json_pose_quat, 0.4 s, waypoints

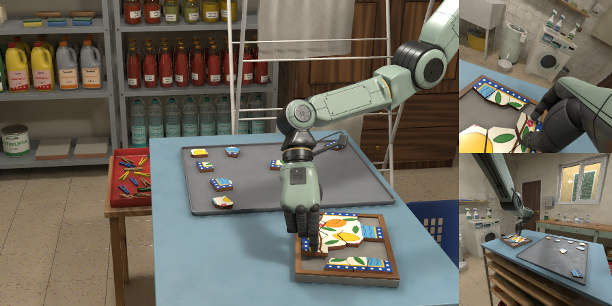R 377 576 56, -16 -4 -99, -25 97 0, 14, tips 19 33 149, 22 77 151, 8 54 76, -14 51 67. Base. Camera 53 1732 758, 38 -84 -39, -91 -41 1
{"arm": {"position": [0.377, 0.576, 0.056], "rotation": [0.081, 0.125, -0.989, 0.008], "gripper": 0.014, "thumb": [0.019, 0.033, 0.149], "index": [0.022, 0.077, 0.151], "middle": [0.008, 0.054, 0.076], "ring": [-0.014, 0.051, 0.067]}, "base": [0.000, 0.000, 0.000]}

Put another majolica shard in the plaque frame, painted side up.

{"arm": {"position": [0.379, 0.573, 0.051], "rotation": [0.080, 0.125, -0.989, 0.008], "gripper": 0.000, "thumb": [0.021, 0.052, 0.144], "index": [0.024, 0.058, 0.145], "middle": [0.008, 0.054, 0.077], "ring": [-0.013, 0.051, 0.068]}}
